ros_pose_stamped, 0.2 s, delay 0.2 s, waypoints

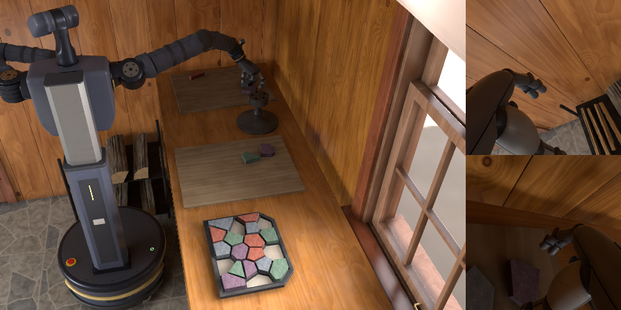R 349 -791 885, 0 0 -100, -56 -83 0, 79, tips 15 0 124, 24 94 125, 6 94 125, -10 40 66, -21 39 60. L 412 83 946, 0 0 -100, -99 -15 0, 85, tips 15 3 125, 24 -97 125, 6 -97 126, -10 -40 66, -21 -39 59. Base. Camera -1641 -284 2143, 75 -15 -64, -20 -98 0
right_pose: {position: {x: 0.3490, y: -0.7909, z: 0.8852}, orientation: {x: 0.956, y: -0.294, z: 0.001, w: 0.001}}
right_gripper: {position: 0.0793}
right_thumb: {thumb_x: 0.0154, thumb_y: -0.0004, thumb_z: 0.1244}
right_index: {index_x: 0.0242, index_y: 0.0940, index_z: 0.1254}
right_middle: {middle_x: 0.0064, middle_y: 0.0938, middle_z: 0.1254}
right_ring: {ring_x: -0.0099, ring_y: 0.0399, ring_z: 0.0662}
right_little: {little_x: -0.0214, little_y: 0.0389, little_z: 0.0596}
left_pose: {position: {x: 0.4117, y: 0.0834, z: 0.9456}, orientation: {x: -0.757, y: 0.653, z: 0.002, w: 0.001}}
left_gripper: {position: 0.0851}
left_thumb: {thumb_x: 0.0154, thumb_y: 0.0033, thumb_z: 0.1246}
left_index: {index_x: 0.0241, index_y: -0.0967, index_z: 0.1254}
left_middle: {middle_x: 0.0065, middle_y: -0.0968, middle_z: 0.1255}
left_ring: {ring_x: -0.0099, ring_y: -0.0401, ring_z: 0.0660}
left_little: {little_x: -0.0213, little_y: -0.0386, little_z: 0.0594}
base: {forward: 0.0000, left: 0.0000, turn_left: 0.000}

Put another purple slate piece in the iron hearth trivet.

right_pose: {position: {x: 0.3509, y: -0.7885, z: 0.8788}, orientation: {x: 0.955, y: -0.295, z: -0.002, w: -0.001}}
right_gripper: {position: 0.0737}
right_thumb: {thumb_x: 0.0154, thumb_y: 0.0036, thumb_z: 0.1244}
right_index: {index_x: 0.0233, index_y: 0.0900, index_z: 0.1254}
right_middle: {middle_x: 0.0064, middle_y: 0.0898, middle_z: 0.1253}
right_little: {little_x: -0.0207, little_y: 0.0391, little_z: 0.0592}
left_pose: {position: {x: 0.4116, y: 0.0839, z: 0.9455}, orientation: {x: -0.759, y: 0.651, z: -0.001, w: 0.000}}
left_gripper: {position: 0.0853}
left_thumb: {thumb_x: 0.0155, thumb_y: 0.0041, thumb_z: 0.1245}
left_index: {index_x: 0.0240, index_y: -0.0969, index_z: 0.1254}
left_middle: {middle_x: 0.0064, middle_y: -0.0970, middle_z: 0.1255}
left_ring: {ring_x: -0.0099, ring_y: -0.0400, ring_z: 0.0655}
left_little: {little_x: -0.0206, little_y: -0.0388, little_z: 0.0589}
base: {forward: 0.0007, left: 0.0000, turn_left: 0.001}
